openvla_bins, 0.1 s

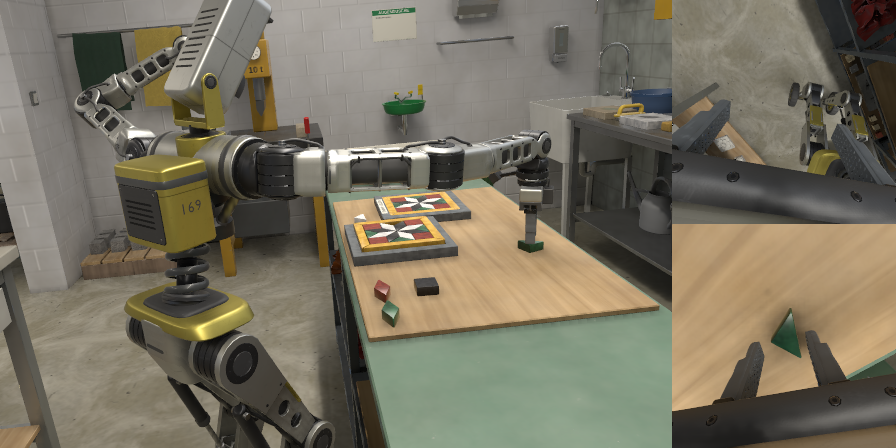R 447 24 1296, 8 95 30, 36 -31 88, 46. L -381 -271 1561, 8 95 31, 76 14 -63, 110. Base. Camera 1368, -8 -95 -31

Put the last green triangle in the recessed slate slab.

128 130 129 128 128 128 107 128 128 128 128 128 128 255 128 128 128
